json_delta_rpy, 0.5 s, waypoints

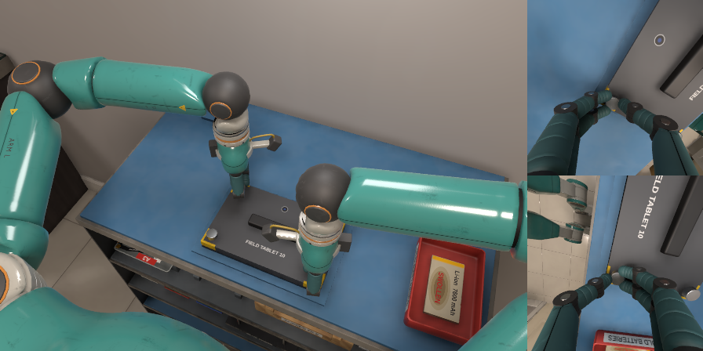R 353 -102 53, 0 -1 -100, 96 27 -1, 8, tips 0 -13 146, 12 13 146, -12 13 147. L 471 94 52, 1 0 -100, -89 -46 -1, 8, tips 0 13 145, 12 -13 146, -12 -13 146. Base. Camera 64 -163 700, 55 27 -79, 41 -91 -4

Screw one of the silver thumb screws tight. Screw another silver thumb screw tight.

{"right": {"position": {"x": 0.8, "y": 3.0, "z": -0.2}, "rotation": {"roll": 0.2, "pitch": -0.2, "yaw": -65.9}, "grip": 0.00, "thumb": {"thumb_x": 0.0, "thumb_y": 14.9, "thumb_z": -6.5}, "index": {"index_x": 0.0, "index_y": -10.9, "index_z": -4.5}, "middle": {"middle_x": 0.0, "middle_y": -12.6, "middle_z": -5.0}}, "left": {"position": {"x": 0.3, "y": 4.0, "z": 0.1}, "rotation": {"roll": 0.5, "pitch": 0.4, "yaw": -66.1}, "grip": 0.00, "thumb": {"thumb_x": 0.0, "thumb_y": -14.4, "thumb_z": -6.1}, "index": {"index_x": 0.0, "index_y": 11.3, "index_z": -4.5}, "middle": {"middle_x": 0.0, "middle_y": 10.7, "middle_z": -4.1}}, "base": {"forward": 0.1, "left": 0.1, "turn_left": 0.0}}
